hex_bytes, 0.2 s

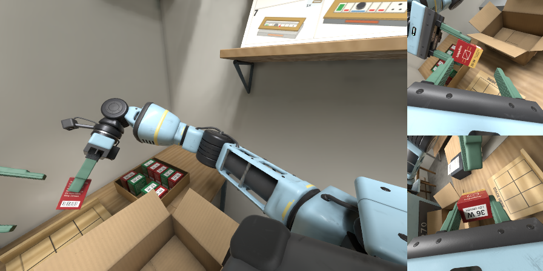R -302 250 240, -22 62 -75, -64 50 59, 53. L -368 239 189, 83 48 29, -2 54 -84, 84. Base. Camera 469, 0 44 90, 100 0 0

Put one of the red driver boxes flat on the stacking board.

8807A58468F283C7189748827CA7D07E08B28E83C8800800800
